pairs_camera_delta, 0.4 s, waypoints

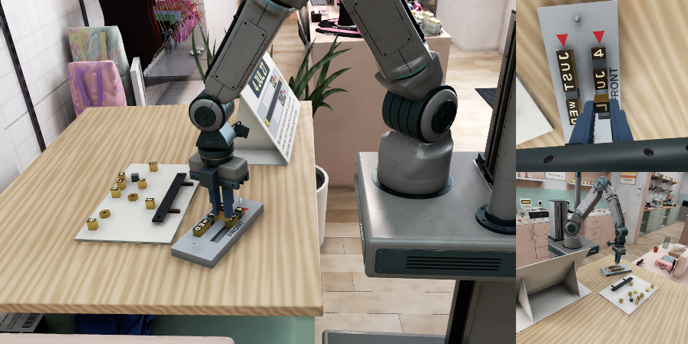R -73 78 999, 5 87 49, 88 19 -43, 17. Base. Camera 629, -6 -87 -49

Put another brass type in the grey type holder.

position x=+1 y=+6 z=+3 rotation rx=-0.3 ry=+0.4 rz=-0.1 grip=-7 | base forward=+0 left=+0 turn_left=+0.0
